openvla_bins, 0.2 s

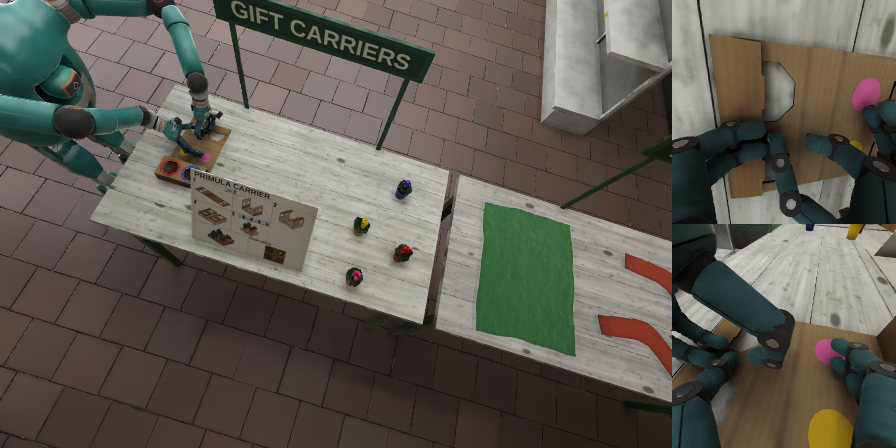R -559 -341 1384, 76 28 58, 0 90 -44, 101, tips 0 -59 146, 12 59 147, -12 59 147. L -553 -385 1410, -18 58 80, -23 76 -60, 37, tips 0 29 130, 12 -25 129, -12 -25 129. Base. Camera 1240, 12 -37 -92

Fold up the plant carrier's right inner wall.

128 128 128 128 128 128 208 128 128 127 128 128 128 128 128 128 128 129 129 128 128 128 77 128 128 128 128 126 129 128 127 129 128 128 128
